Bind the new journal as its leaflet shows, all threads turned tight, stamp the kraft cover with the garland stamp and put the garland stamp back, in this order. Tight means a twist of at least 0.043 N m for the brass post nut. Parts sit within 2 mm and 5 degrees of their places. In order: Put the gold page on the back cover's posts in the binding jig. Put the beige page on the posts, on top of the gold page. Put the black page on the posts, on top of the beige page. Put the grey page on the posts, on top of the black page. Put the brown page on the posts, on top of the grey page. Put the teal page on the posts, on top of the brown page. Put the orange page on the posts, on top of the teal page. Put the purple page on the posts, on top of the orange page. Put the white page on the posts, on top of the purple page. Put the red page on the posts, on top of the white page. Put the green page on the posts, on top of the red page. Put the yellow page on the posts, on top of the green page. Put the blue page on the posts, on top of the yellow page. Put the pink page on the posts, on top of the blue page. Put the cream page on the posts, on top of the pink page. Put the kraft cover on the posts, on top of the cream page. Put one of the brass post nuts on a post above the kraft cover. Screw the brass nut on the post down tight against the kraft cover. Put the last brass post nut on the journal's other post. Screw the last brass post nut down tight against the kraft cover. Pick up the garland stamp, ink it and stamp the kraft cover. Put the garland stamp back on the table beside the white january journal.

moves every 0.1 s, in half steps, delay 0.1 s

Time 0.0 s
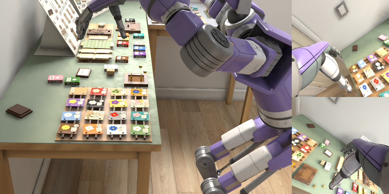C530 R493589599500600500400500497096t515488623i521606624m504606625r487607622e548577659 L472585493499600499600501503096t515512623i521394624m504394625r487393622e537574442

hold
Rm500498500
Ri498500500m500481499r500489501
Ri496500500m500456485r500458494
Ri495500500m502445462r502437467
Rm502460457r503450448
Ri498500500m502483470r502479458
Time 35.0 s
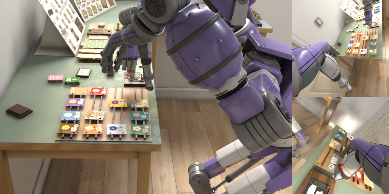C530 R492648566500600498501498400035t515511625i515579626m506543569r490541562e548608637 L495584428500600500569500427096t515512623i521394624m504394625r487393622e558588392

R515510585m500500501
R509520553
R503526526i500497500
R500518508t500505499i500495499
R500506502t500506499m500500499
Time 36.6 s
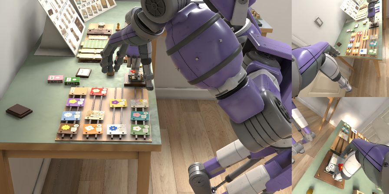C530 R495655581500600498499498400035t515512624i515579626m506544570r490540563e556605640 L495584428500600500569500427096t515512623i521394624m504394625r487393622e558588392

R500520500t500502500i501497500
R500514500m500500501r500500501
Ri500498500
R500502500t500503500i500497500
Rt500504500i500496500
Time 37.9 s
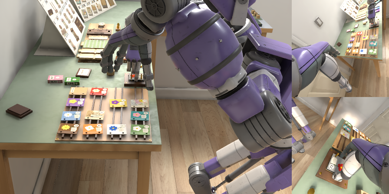C530 R495659581500600498499498400038t515509624i515581626m506544571r490541563e556606640 L495584428500600500569500427096t515512623i521394624m504394625r487393622e558588392

Rt500499500m500500502r500499502
R500494500m500500502r500499502
R499466496t500501500m500500502r500499502
R493438487
R477442458500498500500r500500501e458504488
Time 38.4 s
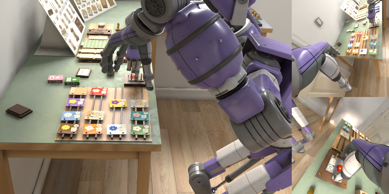C530 R495655581500600498499498400041t515508624i515585626m506544574r490540565e556605640 L495584428500600500569500427096t515512623i521394624m504394625r487393622e558588392

R460466425e427526473
R449488406e410536461
R448500402
R448502402500498500500
R448500400
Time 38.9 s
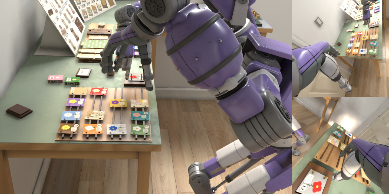C530 R484648561501600498500498400040t515509624i515585626m506544574r490540566e534613629 L495585428500600500569500427096t515512623i521394624m504394625r487393622e558588392

R448502402
R448502402
R449502404499498502500e429508425
R448502400e430498419
R448502402e437498415
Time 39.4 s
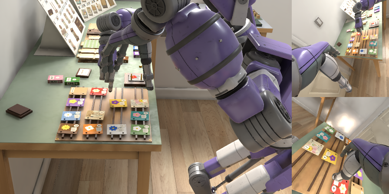C530 R470649535501600498502498400040t515509624i515585626m506544574r490540566e514616610 L495584428500600500569500427096t515512623i521394624m504394625r487393622e558588392

R448502402
R448502400500498502500
R446502400
R447502404
R447502404
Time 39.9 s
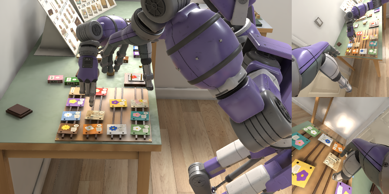C530 R457649510501600499503499400040t515509624i515585626m506544574r490540566e501615584 L495584428500600500569500427096t515512623i521394624m504394625r487393622e558588392

R449506404499498502500
R450508410
R461520429
R474526455
R486522479
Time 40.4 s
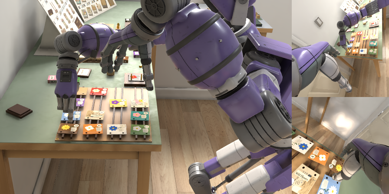C530 R445652489501600498505498400040t515509624i515585626m506544574r490540566e497611558 L495584428500600500569500427096t515512623i521394624m504394625r487393622e558588392

hold
R498502500
hold
hold
hold
R500516500
